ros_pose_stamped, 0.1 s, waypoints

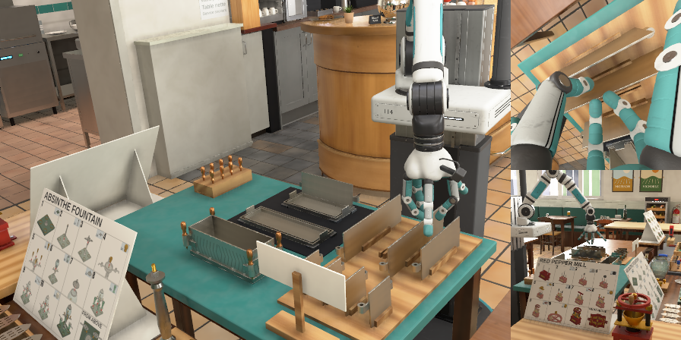R 507 212 957, 1 6 -100, 3 -100 -6, 20, tips 0 -18 146, 110 -35 132, 11 14 147, -11 14 147, -112 -36 130. Base. Camera 1520 599 1497, -70 -61 -37, -62 78 -9
pose: {position: {x: 0.5070, y: 0.2118, z: 0.9571}, orientation: {x: -0.999, y: -0.016, z: -0.006, w: 0.029}}
gripper: {position: 0.0198}
thumb: {thumb_x: 0.0000, thumb_y: -0.0179, thumb_z: 0.1465}
index: {index_x: 0.1100, index_y: -0.0355, index_z: 0.1319}
middle: {middle_x: 0.0108, middle_y: 0.0142, middle_z: 0.1468}
ring: {ring_x: -0.0109, ring_y: 0.0143, ring_z: 0.1467}
little: {little_x: -0.1123, little_y: -0.0363, little_z: 0.1297}
base: {forward: 0.0000, left: 0.0000, turn_left: 0.000}

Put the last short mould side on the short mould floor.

pose: {position: {x: 0.5178, y: 0.2403, z: 0.9572}, orientation: {x: -0.998, y: 0.044, z: -0.002, w: 0.039}}
gripper: {position: 0.0200}
thumb: {thumb_x: 0.0000, thumb_y: -0.0180, thumb_z: 0.1465}
index: {index_x: 0.1138, index_y: -0.0371, index_z: 0.1280}
middle: {middle_x: 0.0110, middle_y: 0.0143, middle_z: 0.1469}
ring: {ring_x: -0.0110, ring_y: 0.0146, ring_z: 0.1470}
little: {little_x: -0.1126, little_y: -0.0363, little_z: 0.1294}
base: {forward: 0.0001, left: -0.0002, turn_left: 0.000}
